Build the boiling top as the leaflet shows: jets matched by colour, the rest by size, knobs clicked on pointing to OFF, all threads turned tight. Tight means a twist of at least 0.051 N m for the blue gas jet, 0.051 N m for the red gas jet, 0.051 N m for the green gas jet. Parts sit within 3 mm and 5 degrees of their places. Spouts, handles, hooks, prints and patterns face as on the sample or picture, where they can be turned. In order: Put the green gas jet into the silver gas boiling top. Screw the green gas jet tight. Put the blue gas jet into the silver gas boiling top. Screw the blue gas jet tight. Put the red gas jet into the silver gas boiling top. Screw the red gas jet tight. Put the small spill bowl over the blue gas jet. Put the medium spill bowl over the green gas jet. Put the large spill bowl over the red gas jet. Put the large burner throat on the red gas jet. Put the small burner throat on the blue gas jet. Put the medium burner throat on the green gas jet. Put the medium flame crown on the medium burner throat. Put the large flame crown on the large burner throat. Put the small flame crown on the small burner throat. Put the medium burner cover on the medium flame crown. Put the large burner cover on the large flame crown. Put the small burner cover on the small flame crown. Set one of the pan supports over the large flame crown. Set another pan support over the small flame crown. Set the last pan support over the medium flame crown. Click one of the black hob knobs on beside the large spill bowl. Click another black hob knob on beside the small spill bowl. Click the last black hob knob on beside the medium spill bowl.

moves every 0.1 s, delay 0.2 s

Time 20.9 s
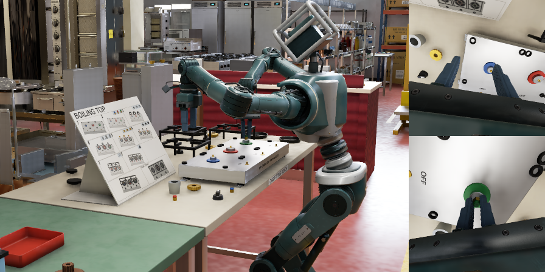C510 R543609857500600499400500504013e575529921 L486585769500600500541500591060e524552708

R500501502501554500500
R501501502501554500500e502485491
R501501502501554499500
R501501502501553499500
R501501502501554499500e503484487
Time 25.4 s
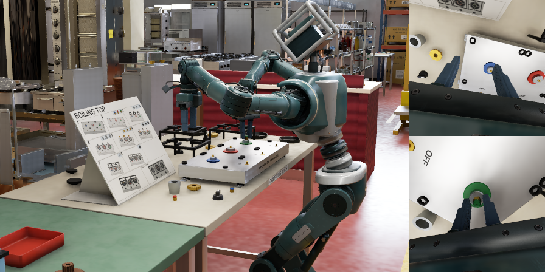C510 R543610857501600499423500436023e574534923 L486585769500600500541500591060e524552708

R500500500500445500500
R500501500500445500500e498511503
R500500500500444500500
R500500499500455500500
R500500500500475499500e499502500
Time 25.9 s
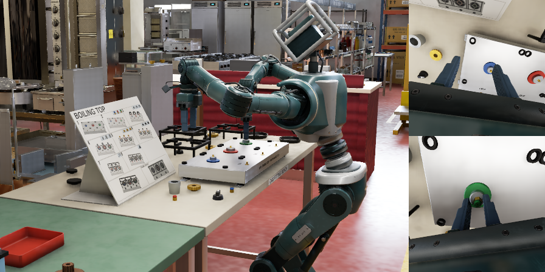C510 R543610857500600500513500401023e573539925 L486585769500600500541500591060e524552708

R500500500500491500500
hold
hold
hold
R500500500500501499487
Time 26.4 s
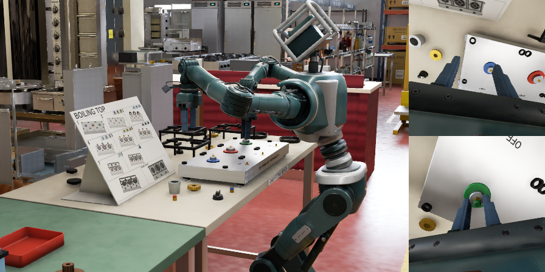C510 R543610857500600500535500406023e573540925 L486585769500600500541500591060e524552707

hold
R500500500500500500500
hold
R500501501500504500500
R500501501500512500500
R500501501500525500500
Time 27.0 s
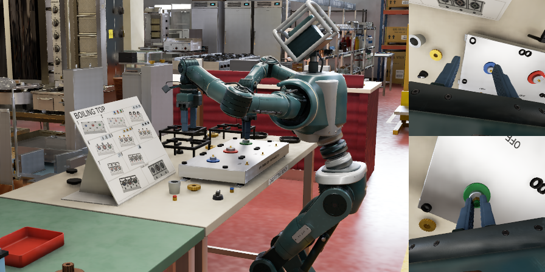C510 R543610857501600500534499406013e573540925 L486585769500600500541500591060e524552707

R500501501501540500500e501492498
R500501501501550500500
R500501501501554500500
R500501501501554500500e502490498
R500501501501554500500
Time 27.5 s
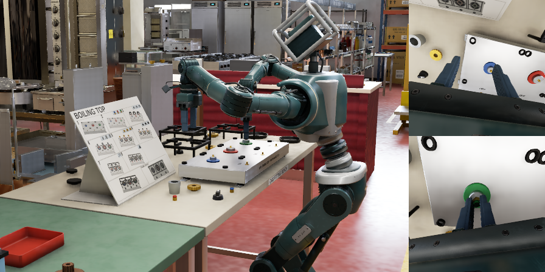C510 R543610857501600499473500404013e573537924 L486585769500600500541500591060e524552707

R500501501501554500500e502488496
R500501501501554500500
R500501501501554500500
R500501501501555500500e502487494
R500501501501554500500
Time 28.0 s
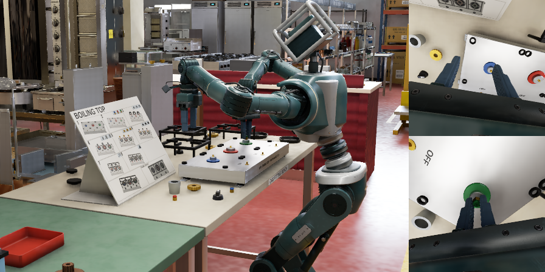C510 R543610857501600499405500468013e574532922 L486585769500600500541500591060e524552707

R500501502501554500500
R500501502501554500500e502487493
R500500502501554500500
R500500502501554500500
R500500501501554500500e503485490
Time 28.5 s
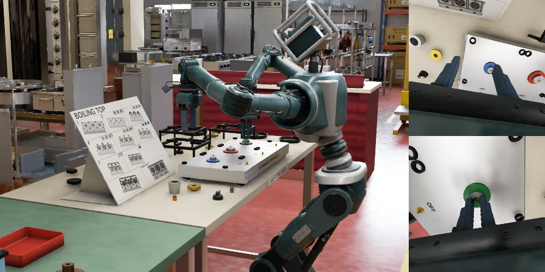C510 R543610857501600499421501561013e575525919 L486585769500600500541500591060e524552707

R500500502501554500500
R500500502501554500500
R500500502501554500500e502483486
R500500502501554500500
R500500502502554499500
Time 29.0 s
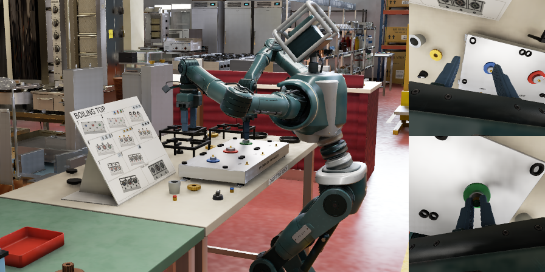C510 R543610857500600499507501600013e577518914 L486585769500600500541500591060e524552708

R500500502501554499500
R500500501501554500500e505481480
R500500501501554500500
R500500502502554500500
R501500502501554500500
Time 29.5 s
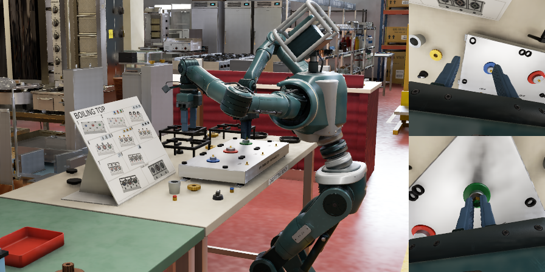C510 R543610857500600499587500550013e579509905 L486585769500600500541500591060e524552708

R501500502501553500500
R500500501501554499500
R500499502501542499500
R500499502501521500500
R500499502501506500500
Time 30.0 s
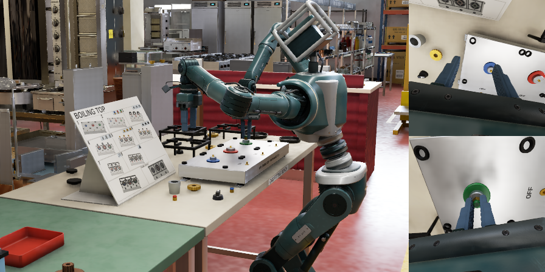C510 R543610857501600499591499458013e581501893 L486585769500600500541500591060e524552708

hold
hold
R500500500500500500500
hold
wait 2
R500500500500499500510
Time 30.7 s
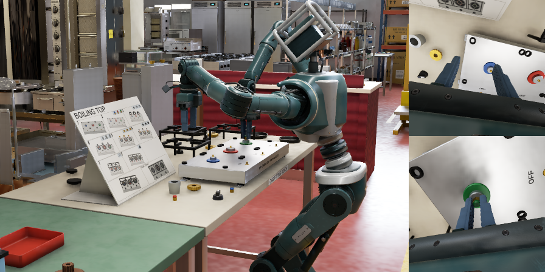C510 R543610857500600499585499448013e581501892 L486585769500600500541500591060e524552708

hold
hold
R500500500
R500500501500492500500
R501500501500471500500
R501500501500453500500
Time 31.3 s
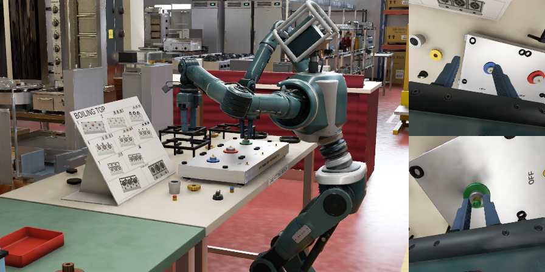C510 R543610857500600499586499449023e581501893 L486585769500600500541500591060e524552708

R500500501500446500500
R500500500500445500500
R500500499500445500500
R500500500500445500500
R500500500499445500500
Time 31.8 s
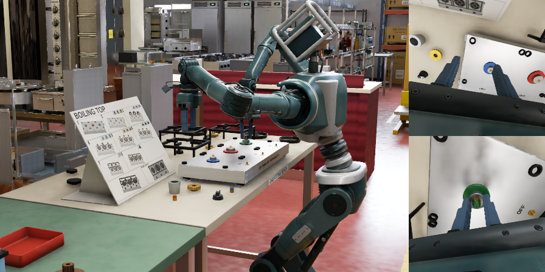C510 R544610857501600500595500532023e578509905 L486585769500600500541500591060e524552707

R500500500499445500500
R500500500500445500500
R500500500500445500500
R500500500500445500500
R500500500499445500500e497514510
